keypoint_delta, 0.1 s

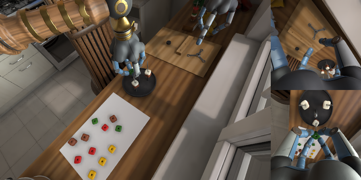R -66 435 365, 0 100 0, 48 0 -88, 26, tips 0 -22 178, 22 0 177, 0 23 178, -24 0 177. L 344 439 610, 0 100 0, 80 0 -60, 36, tips 0 28 179, 146 0 157, 0 -28 179, -146 0 157. Camera 637, -10 86 51, 99 11 0

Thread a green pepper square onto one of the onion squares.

R501504505508499487494499513t500505497i491501495m500491495r508500496 L500500500497500502504500497t500500500i500500500m500500500r500500500
